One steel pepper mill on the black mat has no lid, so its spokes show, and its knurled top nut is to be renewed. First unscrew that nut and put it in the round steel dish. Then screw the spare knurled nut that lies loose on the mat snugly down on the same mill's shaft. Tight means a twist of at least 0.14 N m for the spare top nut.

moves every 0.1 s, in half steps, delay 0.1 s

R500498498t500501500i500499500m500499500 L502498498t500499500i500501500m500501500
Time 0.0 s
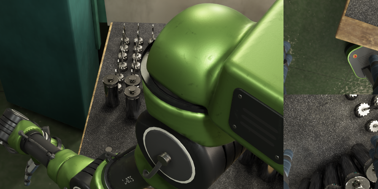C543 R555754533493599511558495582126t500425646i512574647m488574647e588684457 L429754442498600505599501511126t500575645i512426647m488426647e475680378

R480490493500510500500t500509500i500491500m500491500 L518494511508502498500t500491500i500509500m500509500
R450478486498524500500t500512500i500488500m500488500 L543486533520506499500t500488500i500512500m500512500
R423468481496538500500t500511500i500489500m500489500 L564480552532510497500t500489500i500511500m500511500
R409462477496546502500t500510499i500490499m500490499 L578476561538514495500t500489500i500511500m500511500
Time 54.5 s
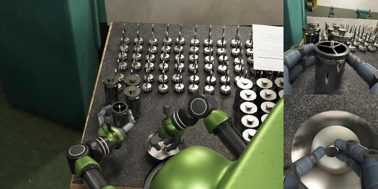C543 R510782492479596519593514533016t500482645i512515646m488516647e591753422 L473764515519502598598500481049t500533645i512466646m488468646e485735392

R502462498t500496500i500504500m500504500 L502496496t500504500i500496500m500496500
R502450498t500493500i500508500m500508499 L498498486t500512500i500489500m500489500
R500444498t500495500m500506499 L495498468i500491500
R494446498498498498500 L490496438t500508500i500494500
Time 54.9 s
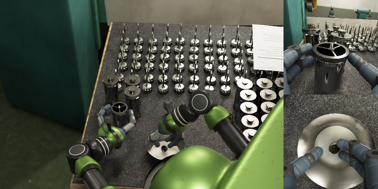C543 R510776492479596519593514533028t500476645i512521646m488523647e590753423 L473764513519502598598500481067t500542645i512458647m488460646e485736390

R486450498498496496500m500501500 L487492410
R472466499496494494500 L486488387
R458480499494494492500 L490484380m500499501
R450494498494494492500 L494484376
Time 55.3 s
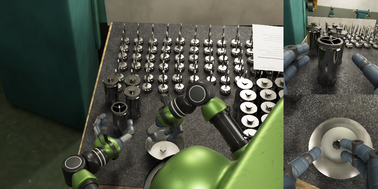C543 R506770492481597517593512536031t500475645i512523646m488524647e585752428 L470763498519502598598500481072t500545645i512456647m488456646e490745376

R446500500494494492500 L496484378
R446504500494494492500 L498484378
R444504500494494494500 L498484384
R444506500494494494500 L501488414
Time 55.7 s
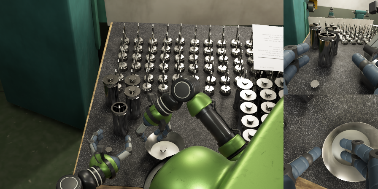C543 R498770492485598513592509538031t500475645i512523646m488524647e578749434 L470760478519502598598500481072t500545645i512456647m488456647e497751361

R444506500494494494500 L502492452
R446508500494494492500
R446508500494492492500
R446506500494492494500
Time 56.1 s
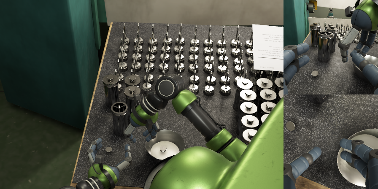C543 R489772492489599509591506541031t500475645i512523646m488524647e570746439 L470760472519502598598500481072t500545645i512456647m488456647e500752357

R446506500494494494500
R446506500496494494500
R446506500496494494500
R444506498494494494500
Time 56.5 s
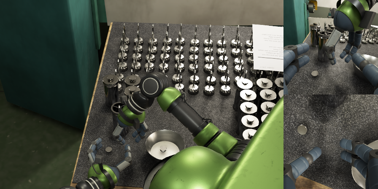C543 R481773492492600506590504544031t500475645i512523646m488524647e565743442 L470760472519502598598500481072t500545645i512456647m488456647e500752357

R446506500494494494500
R446506500494494492500
R446506500494494492500
R446506500494494494500
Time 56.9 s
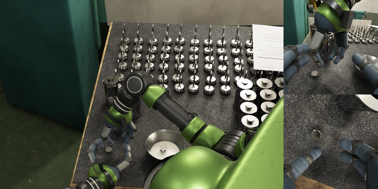C543 R471774492497600502588501547031t500475645i512523646m488524647e554736447 L470760472519502598598500481072t500545645i512456647m488456647e500752357

R448506498496494494500
R464504497
hold
R494498500
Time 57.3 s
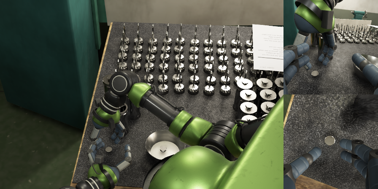C543 R464775492500600500587500550031t500475645i512523646m488524647e549732450 L470760472519502598598500481072t500545645i512456647m488456647e500752357

R500498500 L502498498
hold
hold
R500528500498500500500
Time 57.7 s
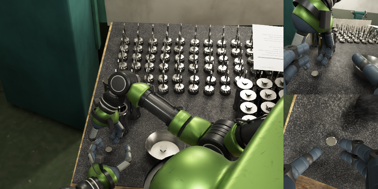C543 R463775492500600500587500550031t500475645i512523646m488524647e548731450 L470760472519502598598500481072t500545645i512456647m488456647e500752357

R498554500
R498562500
R498548500
R500528500
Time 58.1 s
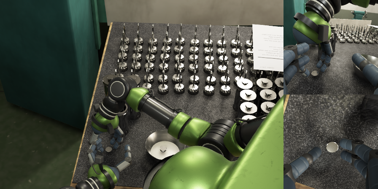C543 R463784493500600499587500550031t500475645i512523646m488524647e548731450 L470760472519502598598500481072t500545645i512456647m488456647e500752357

R502512498
hold
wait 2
Rt500504500i500496500m500495500
hold
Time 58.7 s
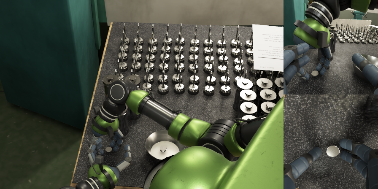C543 R463785493500600500587500550030t500476645i512523646m488523647e548731450 L470760472519502598598500481072t500545645i512456647m488456647e500752357

Rt500504500
Rt500504500i500496500m500494500
Rt500504500i500496500
Rt500504500i500496500
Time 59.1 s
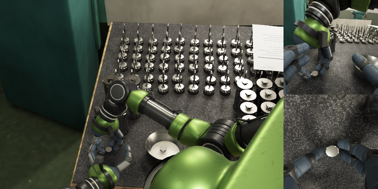C543 R463785493501600500587500550023t500480645i512519646m488522647e548731450 L470759472519502598598500481072t500545645i512456647m488456647e500752357

Rt500504500i500496500m500494499
Rt500504500i500496500m500493499
Rt500504500i500495500
Rt500499500i500501500
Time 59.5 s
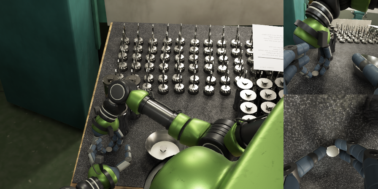C543 R463785493501600500587500550016t500484645i512515647m488520647e548731450 L470760472519502598598500481072t500545645i512456647m488456647e500752357

Ri500501500m500494500
Rt500503499i500496499m500498499
Rt500508497i500494498m500496498
Rt500512496i500491497m500493497
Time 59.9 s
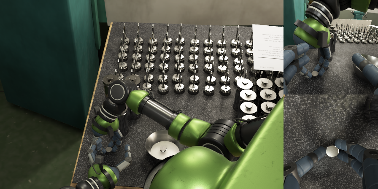C543 R463785493500600500587500550015t500484645i512515647m488518647e548731450 L470759472519502598598500481072t500545645i512456647m488456647e500752357

R502496498500498500500
R502482498t500509497m500492498
R502454498500494500500t500508497
R500418500500492502500t500506498i500493498m500493498
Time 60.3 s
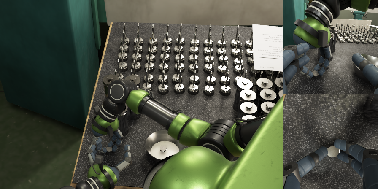C543 R463784493501600500586500550013t500486645i512514646m488518647e548731450 L469760472519502598598500481072t500545645i512456647m488456647e500752357

R502390500500488502500t500505498i500495498m500494498
R504376502500486500500
R509378516500480500500 L501502520
R519388537500474500500t500507497i500494498 L502506556
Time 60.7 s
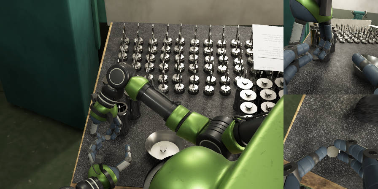C543 R463767493500600500583500556013t500486645i512514646m488518647e546729452 L470760472519502598598500481072t500545645i512456647m488456647e500752357

R528408563500466500500t500508497i500493498m500493498 L503510592
R537430585500460500500t500506498i500495498m500495498 L504512612
R545450600498458498500 L506512620
R546464606498456498500 L508512620
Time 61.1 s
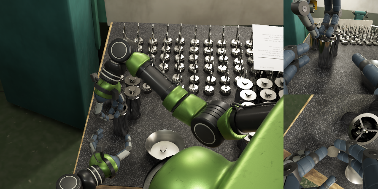C543 R467753503500600500571500571013t500486645i512514646m488518646e543722459 L470761487519501598598500481072t500545645i512456647m488456647e495749365

R539476587500464500500 L510512618500500502500
R526486553500476500500 L514512619
L516508605
R506496504 L515504579
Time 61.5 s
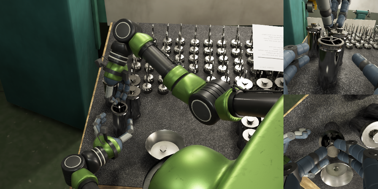C543 R473750516500600499557501582013t500486645i512514646m488518646e542711470 L471764506520501598598500480072t500545645i512456647m488456647e488742381

L512502548
hold
L504498508
hold
